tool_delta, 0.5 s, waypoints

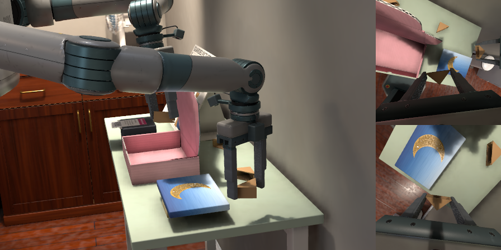R 106 500 1162, 0 100 0, 77 0 64, 76. L -82 371 1364, 13 98 -17, 59 -21 -78, 76. Base. Camera 580, -2 28 96, 100 5 0

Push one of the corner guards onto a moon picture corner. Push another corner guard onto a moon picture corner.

R493476501500500480490 L452471567498507587490 B500500500
